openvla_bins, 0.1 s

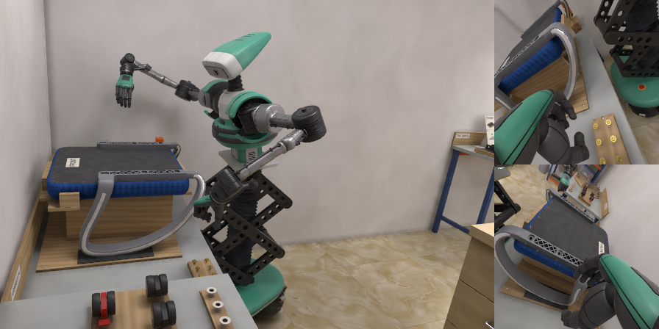R -572 -294 1823, -9 95 30, 20 31 -93, 56, tips 15 12 124, 21 82 125, 4 82 125, -13 83 121, -28 84 110. L -119 200 1227, -11 94 31, 57 32 -76, 12, tips 18 -28 106, 18 -66 108, 6 -43 74, -10 -40 66, -22 -39 60. Base. Camera 739, 10 -95 -30

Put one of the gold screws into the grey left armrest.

128 128 128 128 128 128 149 128 128 128 128 128 128 128 128 128 128 128 128 128 128 128 129 146 128 128 128 128 32 128 128 128 128 128 128 128 128 128 128 128 128 128 128 128 128 128 128
